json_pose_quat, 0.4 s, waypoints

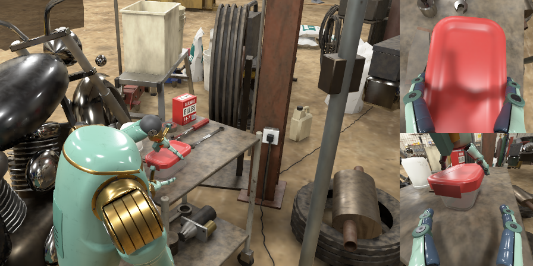R 297 269 738, 63 75 -19, 76 -64 0, 83, tips 0 -50 96, 0 49 97. L 368 358 761, 46 29 -84, 52 -85 0, 83, tips 0 55 93, 0 -54 93. Camera -108 -757 1450, 42 79 -45, 89 -46 3
{"right": {"position": [0.297, 0.269, 0.738], "rotation": [0.269, -0.700, -0.325, -0.577], "gripper": 0.083, "thumb": [0.000, -0.050, 0.096], "index": [0.000, 0.049, 0.097]}, "left": {"position": [0.368, 0.358, 0.761], "rotation": [0.078, -0.923, -0.259, -0.273], "gripper": 0.083, "thumb": [0.000, 0.055, 0.093], "index": [0.000, -0.054, 0.093]}}

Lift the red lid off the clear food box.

{"left": {"position": [0.364, 0.350, 0.760], "rotation": [0.110, -0.884, -0.372, -0.260], "thumb": [0.000, 0.049, 0.096], "index": [0.000, -0.045, 0.097]}}
